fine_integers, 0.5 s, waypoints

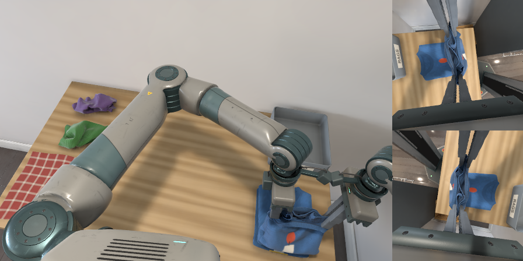R 483 -240 187, -18 7 -98, 93 33 -15, 7. L 437 -108 187, -9 -16 -98, -93 -34 14, 8. Base. Camera 74 -49 961, 51 27 -81, 50 -86 2
48281,-23984,18664,-17106,-24081,687,742,43652,-10832,18730,24298,-16888,223,753,0,0,0

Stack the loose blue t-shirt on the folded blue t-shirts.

56638,-21000,11564,-16181,-22347,4040,414,51988,-7829,11675,22435,-15279,-2159,615,-2,-4,1
